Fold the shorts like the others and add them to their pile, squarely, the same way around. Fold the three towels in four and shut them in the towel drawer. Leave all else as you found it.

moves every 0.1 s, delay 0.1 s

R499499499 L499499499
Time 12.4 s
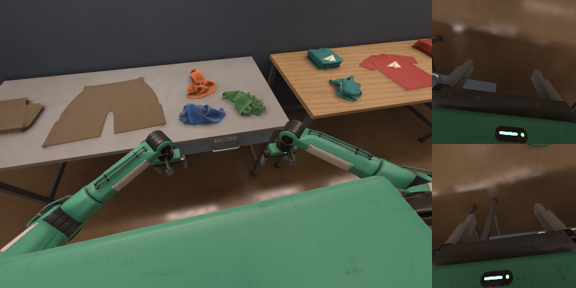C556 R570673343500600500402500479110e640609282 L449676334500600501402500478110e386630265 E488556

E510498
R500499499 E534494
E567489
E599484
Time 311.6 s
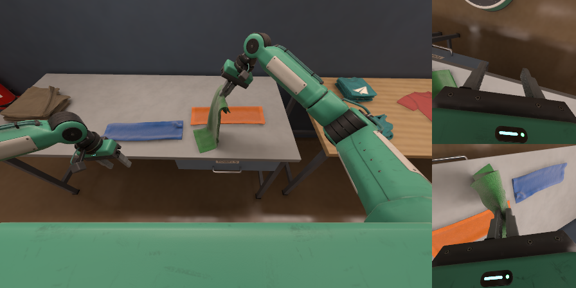C555 R508610390451587500413451499008e596589325 L410638323518598500402518500065e341555258 E500554

R523518499
R523518499500500499500
R523518499
R523518498
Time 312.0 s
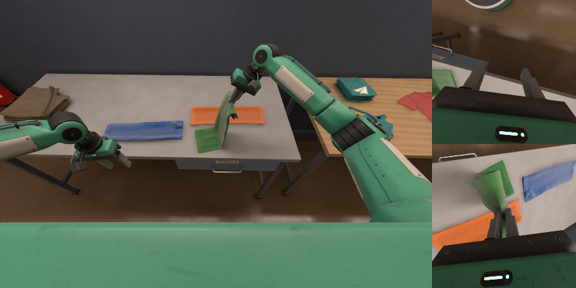C555 R518618390452588500412452500008e603593321 L410638323518598500402518500065e341555258 E500554

R523518498500500498500
R523519499500500497500
R523519499500501497500
R523519499500501497500
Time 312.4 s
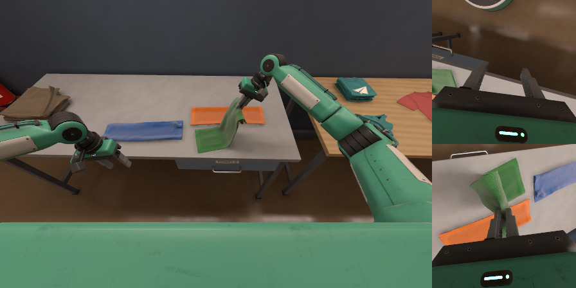C555 R527626390454589500411454499008e608596317 L410638323518598500402518500065e341555258 E500554

R523519499500500496500
R523518499500500496500
R522518499500500497500
R523519499500500497500
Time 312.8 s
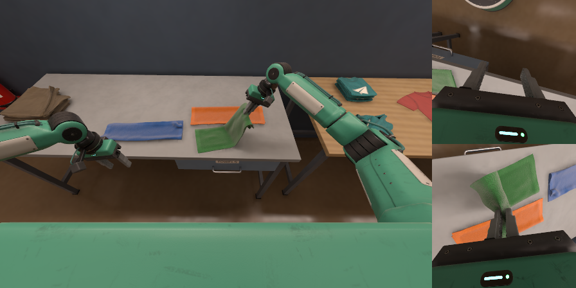C555 R536635390459591500409459499008e612598314 L410638323518598500402518500065e341555258 E500554

R523519499500500496500e507500495
R523519499500500496500
R523519499500501496500
R522519499500500496500
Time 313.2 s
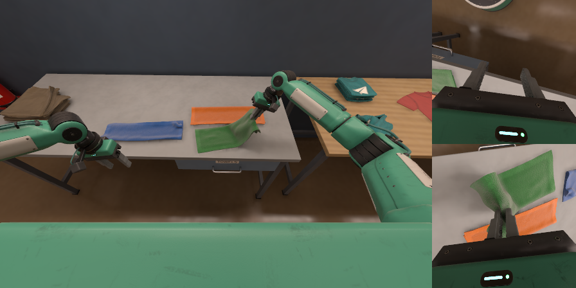C555 R546643390463593500407463499008e615599311 L410638324518598500402518500065e341555258 E500554

R522519499500500495500
R523519499500500495500
R524519499500500494500
R524519499500500494500
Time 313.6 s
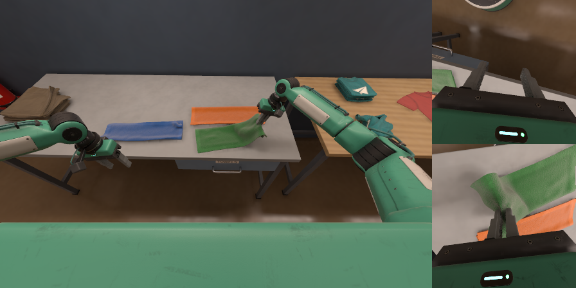C555 R555652390469595500405469500007e618600308 L410638324518598500402518500065e341555258 E500554

R523520499501500494500
R522520498501500494500
R522520498500500494500
R522519499500500494500
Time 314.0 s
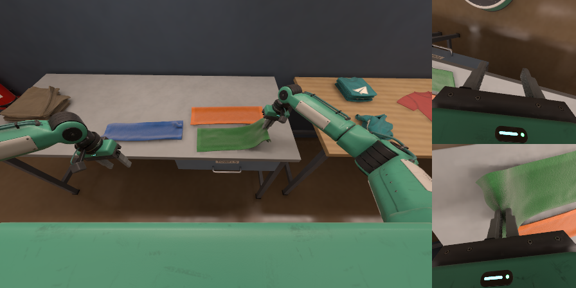C555 R566662390478598500402478499007e620602306 L410638324517598500402517500065e341555258 E500554

R522520500500500494500
R522520499500500493500
R521521499500500492500
R520522499501500491500e497501502
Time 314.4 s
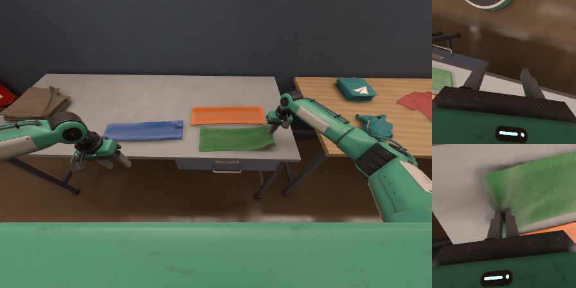C555 R575671390487599500401487499007e619603305 L410638324517598500402517500065e341555258 E500554

R520522499501500491500e496501503
R518520499500500491500
R511513499
R504504499
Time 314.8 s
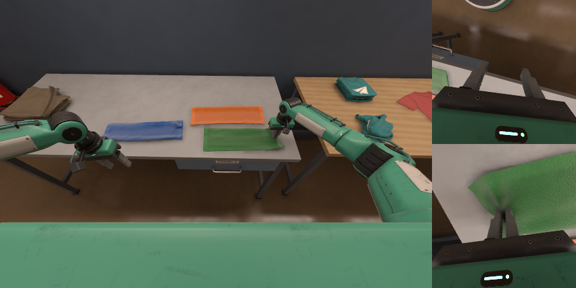C555 R583680390499600500400499499007e618604306 L410638324517598500402517500065e341555258 E500554

hold
hold
R501503499
R502507499501500499500
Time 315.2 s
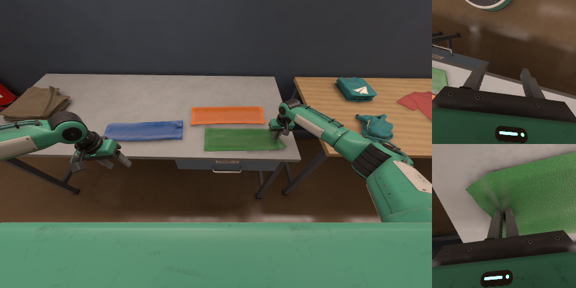C555 R583681390500600500400500499007e618604306 L410638324517598500402517500065e341555258 E500554

R502506499
hold
hold
hold
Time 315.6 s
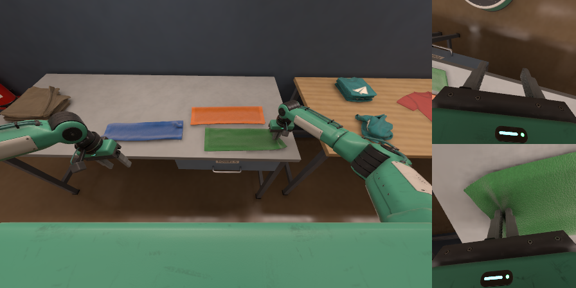C555 R584682390500600501400500499007e618604306 L410638324518598500402518500065e341555258 E500554

R504502498500500500525
R507502498
R508502499
R506500499
R504499499
